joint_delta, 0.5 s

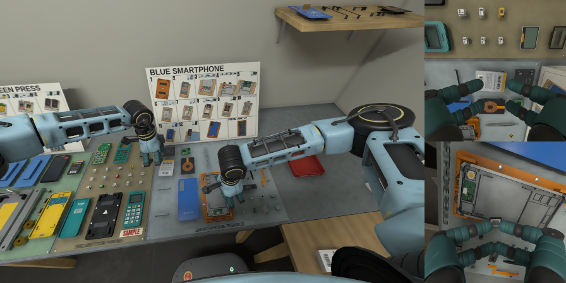R joints 85 35 -112 120 72 -74 73, 348 -100 34, 2 -5 -100, 96 28 1, 7, tips 19 -11 109, 19 12 109, -19 5 108, -19 -7 108. L joints 94 34 -112 88 -86 70 51, 512 157 75, 0 0 -100, 100 -2 0, 31, tips 19 23 109, 19 -24 109, -19 -24 109, -19 24 109. Torso joints 688. Base. Head -8 50. Camera 131 -10 600, 64 -8 -77, -13 -99 0

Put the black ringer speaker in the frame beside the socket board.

R459508494580443474747493t500501499i500497499m500498498r500502498 L499500500499500499500499t500500500i500500500m500500500r500500500 B500500500
